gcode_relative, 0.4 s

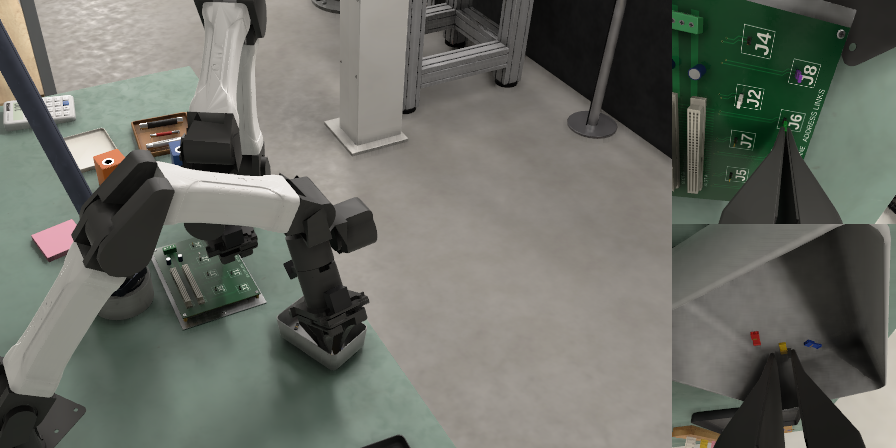R 359 32 17, 44 -25 -87, 51 86 1, 13. L 108 135 40, 3 6 -100, 61 79 6, 1. Camera 720 -691 916, -34 70 -63, 90 44 0

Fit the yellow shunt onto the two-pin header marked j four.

T1 G91 G1 X0.0 Y0.0 Z0.0 A-0.1 B-0.1 C0.1 S6.3
T2 G91 G1 X-0.1 Y0.7 Z-3.7 A-1.9 B-0.6 C-0.6 S0.0
